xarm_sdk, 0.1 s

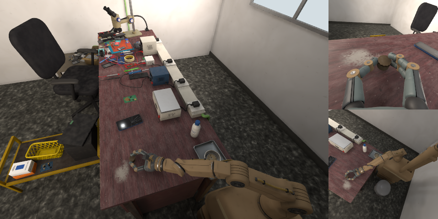R 398 544 32, 52 82 -25, 85 -47 23, 22, tips 0 -18 122, 10 17 122, -10 20 123. Camera 62 496 715, 64 -20 -74, -28 -96 1
arm.set_servo_cartesian([397.7, 544.3, 31.6, 137.2, -69.9, 102.3])
arm.set_gripper_position(177)
arm.move_thumb(0.0, -18.0, 121.5)
arm.move_index(9.7, 16.6, 122.3)
arm.move_middle(-9.7, 20.2, 122.9)

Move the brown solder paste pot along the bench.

arm.set_servo_cartesian([379.8, 515.6, 34.0, 137.6, -69.8, 101.9])
arm.set_gripper_position(47)
arm.move_thumb(0.0, -12.5, 120.0)
arm.move_index(9.7, 14.1, 121.8)
arm.move_middle(-9.7, 14.2, 121.9)
